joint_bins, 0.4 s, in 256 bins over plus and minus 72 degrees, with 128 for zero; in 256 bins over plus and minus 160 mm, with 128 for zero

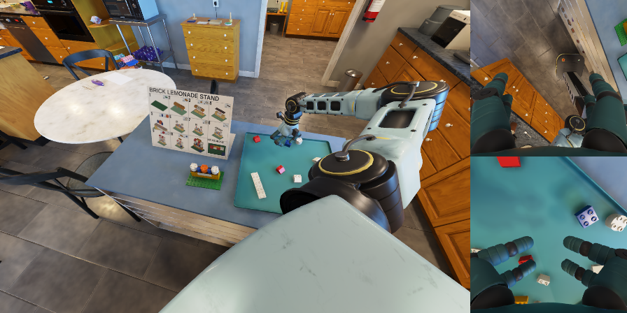R joints 49 95 -77 90 -85 61 -80, 341 -566 81, 0 1 -100, -28 -96 -1, 35, tips 19 -26 110, 19 25 110, -19 25 110, -19 -25 109. L joints 2 135 27 86 139 -113 108, 355 353 565, 0 0 -100, 0 -100 0, 112, tips 19 66 131, 19 -66 131, -19 -66 131, -19 66 131. Torso joints 804. Base. Head -41 52. Camera 108 -50 646, 46 -40 -79, -66 -75 0

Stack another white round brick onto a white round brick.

123 116 126 85 147 127 120 78 128 128 128 128 128 128 128 128 128 128 128 128 128 128 128 128 128 128 128 255 128 128 128 128 128 128 128 128 128 128 128 128 128 128 128 128 128 128
